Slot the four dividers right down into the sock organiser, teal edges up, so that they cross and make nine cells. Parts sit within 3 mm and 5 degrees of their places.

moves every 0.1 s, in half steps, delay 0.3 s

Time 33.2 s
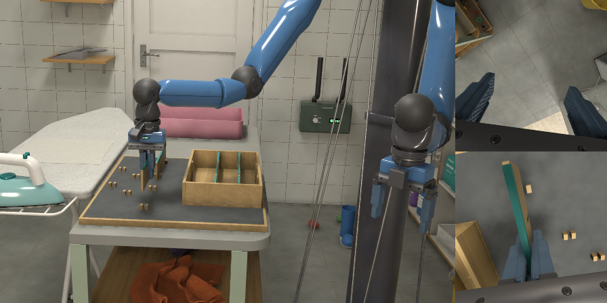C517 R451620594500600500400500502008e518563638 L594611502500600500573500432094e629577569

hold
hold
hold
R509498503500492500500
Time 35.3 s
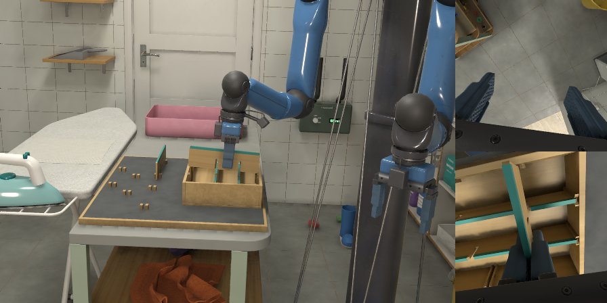C517 R506618607494600500498500400008e560582664 L594611502500600500573500432094e629577569

hold
R500506500
R500512500502500499500
R500512500
R499512498
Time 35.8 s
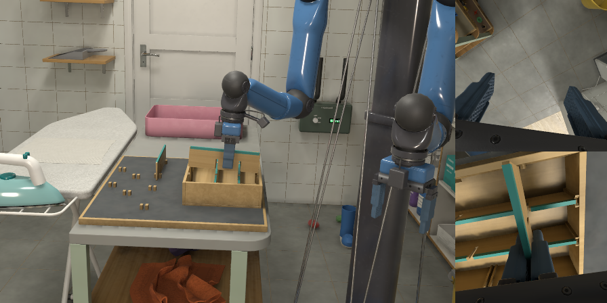C517 R506618607494600500497500400008e560582664 L594611502500600500573500432094e629577569

R503512501
R507508500
R507508500499500498500
R503512501500500493500
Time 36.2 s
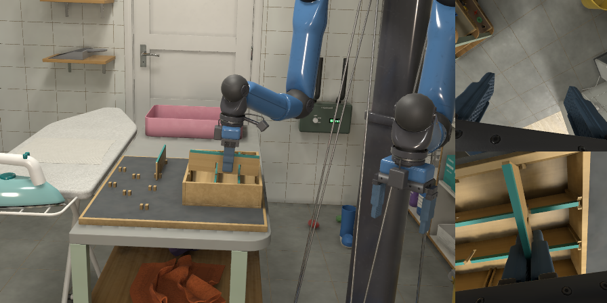C517 R506621607495600501497501400008e561582664 L593611502500600500573500432094e629577569

R501522502500500493500
R500530500500500493500
R500536500
R498540501
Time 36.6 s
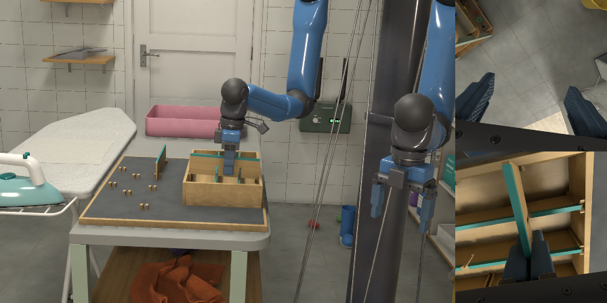C517 R506624607498600501497500400008e560582664 L593611502500600500573500432094e629577569

R498538501
R500532500
R500522500
R500514500
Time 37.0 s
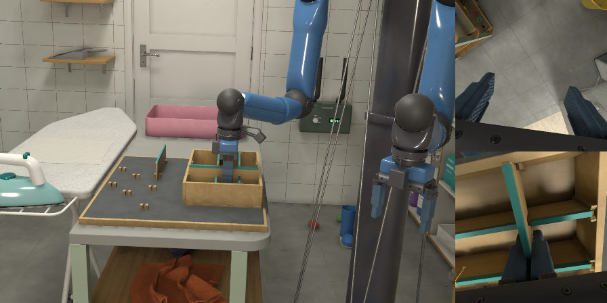C517 R506633607500600501497501400008e560582664 L594611502500600500573500432094e629577569

hold
hold
hold
R500502500500500500513
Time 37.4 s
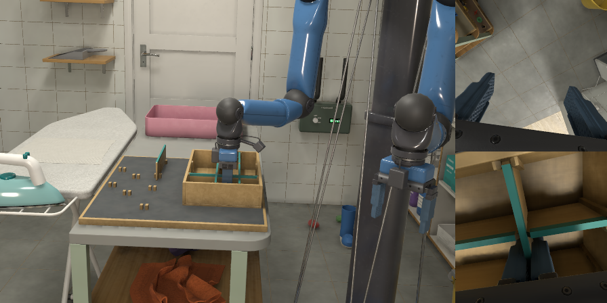C517 R506637607500600500497500400008e561582664 L593611502500600500573500432094e629577569

hold
hold
hold
R500492500500500500510
R501480502
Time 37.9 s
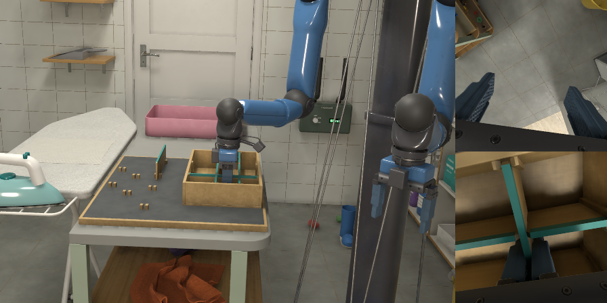C517 R506637607500600500497500400021e561583664 L594611502500600500573500432094e629577569

R501462502
R500440500
R497436502500498500500
R491450508500492500500
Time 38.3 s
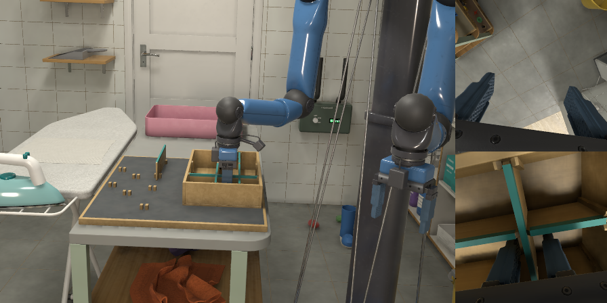C517 R506634607500600500497500400031e561583664 L593611502500600500573500432094e629577569

R476470526502480499500
R455488547502462499500
R437498564500448500500
R428500575500440500500
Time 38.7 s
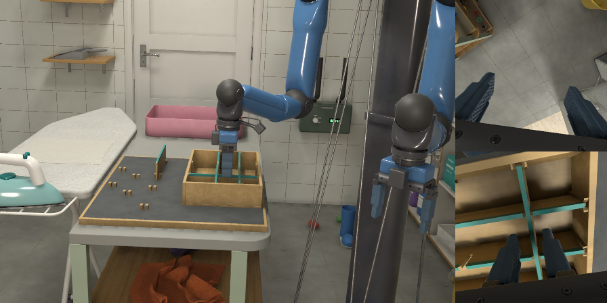C517 R504622608500600500502500400031e559582663 L594611502500600500573500432094e629577569

R424500580500436500500
R424500580500434500500
R423500579501434502500
R423500579501434502500
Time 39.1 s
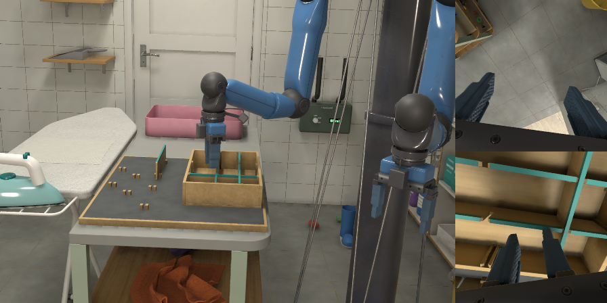C517 R491621623500600500542500409031e555582664 L593611502500600500573500432094e629577569

R423500579501436502500
R423500579501436502500
R426498576501438502500
R432498570501442502500
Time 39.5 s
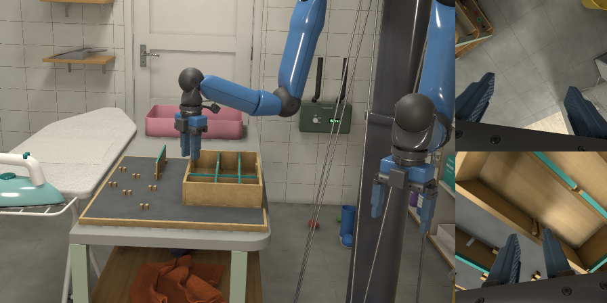C517 R474621641501600500581499441031e546581664 L594611502500600500573500432094e629577569

R444500557501452502500
R459500542501466502500
R475500527501478502500
R487498513500488500500
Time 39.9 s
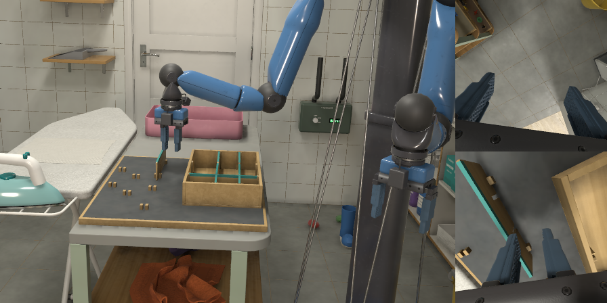C517 R458621657500600500598500482031e535578667 L593611502500600500573500432094e629577569

R494498506
hold
hold
hold
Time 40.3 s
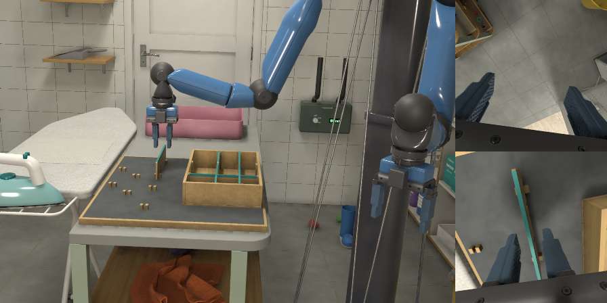C517 R453621663500600499600500497031e532576668 L593611502500600500573500432094e629577569

R499510498501498502500
R499522498
R501544497
R499560498
R500558500
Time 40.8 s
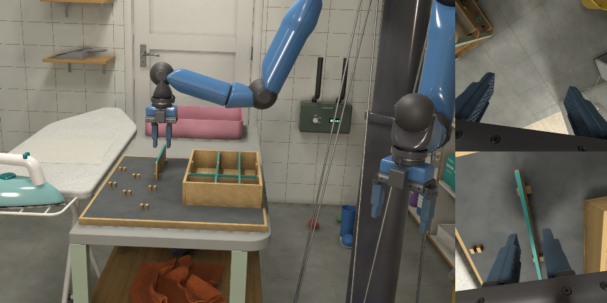C517 R453623663500600500600500498031e533577667 L593611502500600500573500432094e629577569

R500548500500500500468
R500530500
R500514500
hold
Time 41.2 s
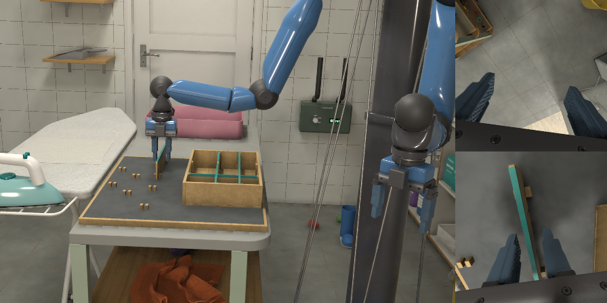C517 R453635662500600500600500498031e533577667 L593611502500600500573500432094e629577569

hold
hold
hold
hold
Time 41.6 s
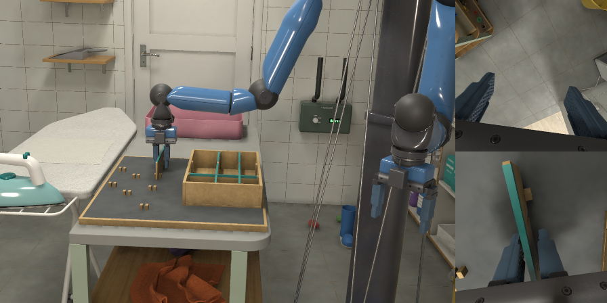C517 R453638662500600500600500498009e533577667 L593611502500600500573500432094e629577569

hold
R501486502
R501470502
R500448500
R502428499
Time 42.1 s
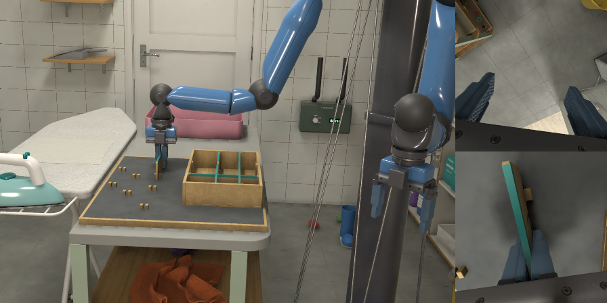C517 R453637662500600500600500498008e533577667 L593611502500600500573500432094e629577569

R502428499
R500440500
R498462501
R500482500
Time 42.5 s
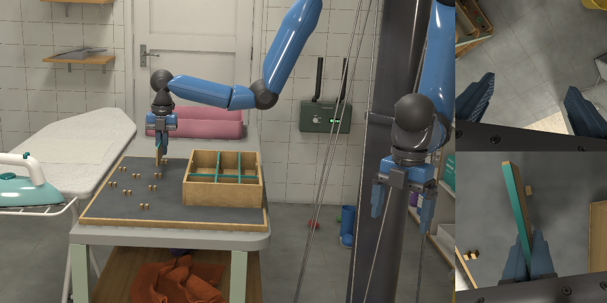C517 R453623662499600500600501498008e533577667 L593611502500600500573500432094e629577569

R500494500
hold
hold
hold
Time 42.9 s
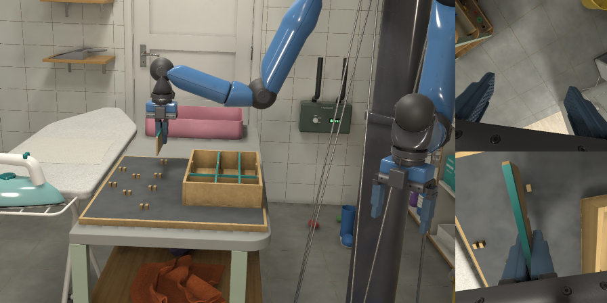C517 R453618662500600500600500498008e531576667 L593611502500600500573500432094e629577569

R509500496500508500500
R524500489500520500500
R554500473500544500500
R583498459500568500500
R599498450500580500500
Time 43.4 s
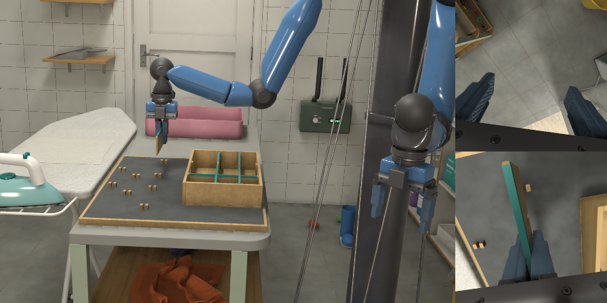C517 R455618662500600500600500493008e534577667 L593611502500600500573500432094e629577569

R607498447500588500500
R607500447498590501500
R605502448497588502500
R599502450497584502500
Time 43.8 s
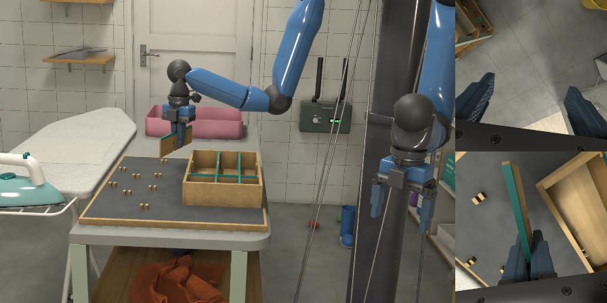C517 R473618652499600501583501444008e551582666 L593611502500600500573500432094e629577569

R591500453496578505500
R575500461496564505500
R558500471497548502500
R535500481497530502500
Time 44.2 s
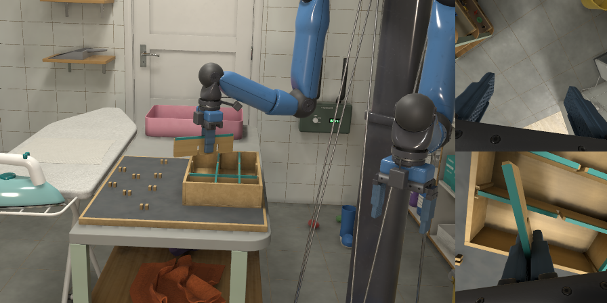C517 R495618640497600501531502405008e569583671 L594611502500600500573500432094e629577569

R515500490498516501500
R505502497
hold
hold
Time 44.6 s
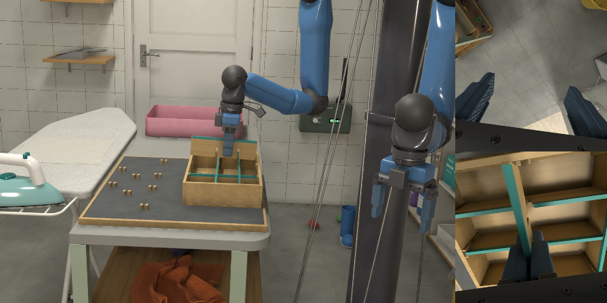C517 R506618635494600500499500400008e575582675 L594611502500600500573500432094e629577569

R500498500
hold
hold
R498504501
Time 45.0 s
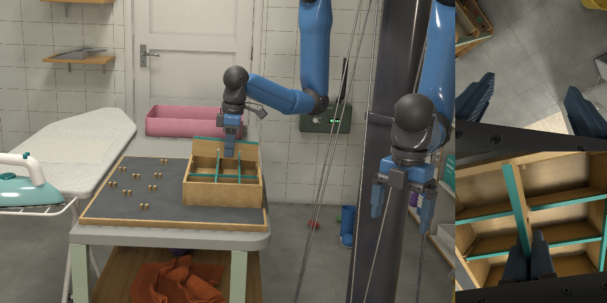C517 R507618634494600500498500400008e575582675 L593611502500600500573500432094e629577569

R497510499500502500500
R500514500
R500514500
R504510499
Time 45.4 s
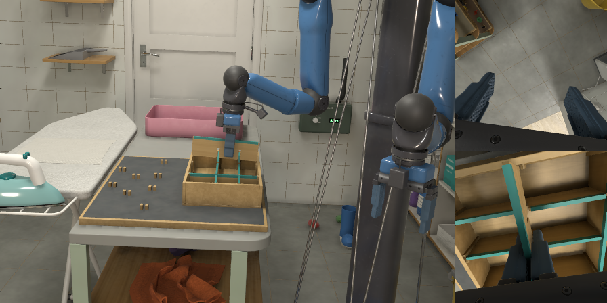C517 R506619634494600500498500400008e575582675 L594611502500600500573500432094e629577569

R507508500
R506510501501500497500
R503512501500500493500
R501520502499500491500
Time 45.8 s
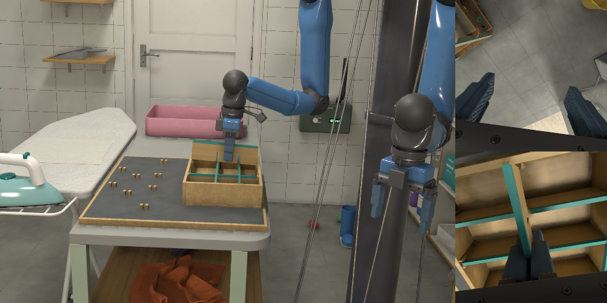C517 R507622634494600500497500400008e576582676 L593611502500600500573500432094e629577569

R500530500500500493500
R498538501
R498540501
R500536500
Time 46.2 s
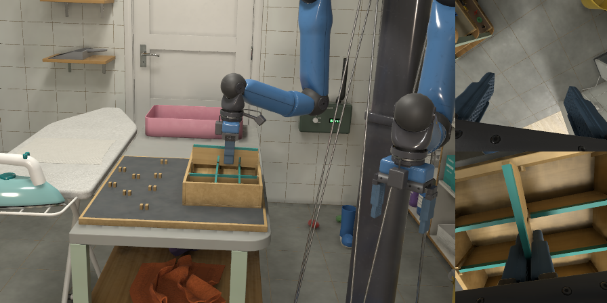C517 R507626634499600500497500400008e574582675 L593611502500600500573500432094e629577569

R500530500
R500522500
R500516500
hold
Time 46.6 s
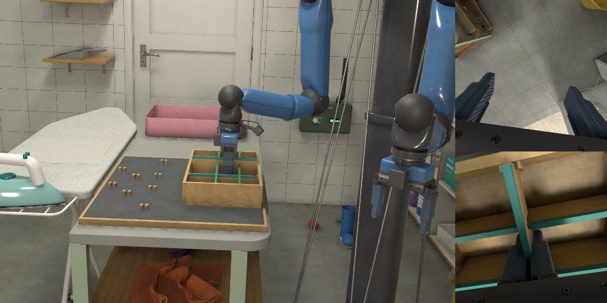C517 R507634634500600500497500400008e575582675 L594611502500600500573500432094e629577569

hold
R500502500500500500513
hold
hold
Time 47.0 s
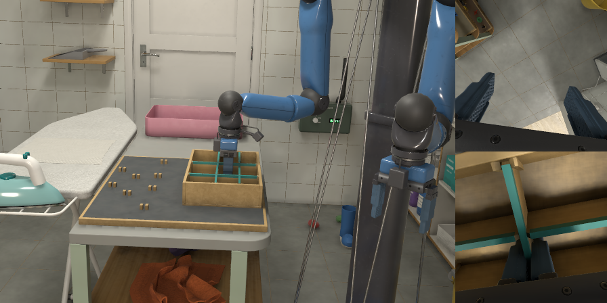C517 R507637634500600500497500400008e575582675 L594611502500600500573500432094e629577569

hold
R500498500500500500510
R500486500
R501472502
